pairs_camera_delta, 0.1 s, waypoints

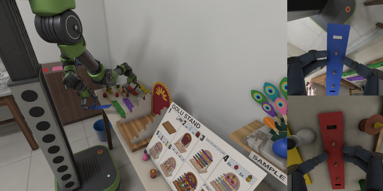R -104 -43 1364, -2 87 50, -88 22 -42, 32, tips 0 -24 128, 12 25 130, -12 25 130. L -357 85 1059, 27 91 30, 42 -39 82, 32, tips 0 24 129, 12 -25 131, -12 -25 131. Base. Camera 666, -1 -86 -51

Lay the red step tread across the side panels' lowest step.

R: position x=-1 y=-4 z=-2 rotation rx=+0.2 ry=+0.2 rz=-0.5 grip=-14 thumb thumb_x=+0 thumb_y=+7 thumb_z=-3 index index_x=+0 index_y=-5 index_z=-1 middle middle_x=+0 middle_y=-5 middle_z=-2 | L: rotation rx=-0.1 ry=+0.2 rz=-0.2 grip=-14 thumb thumb_x=+0 thumb_y=-7 thumb_z=-3 index index_x=+0 index_y=+5 index_z=-2 middle middle_x=+0 middle_y=+6 middle_z=-3 | base forward=+0 left=-1 turn_left=+0.0
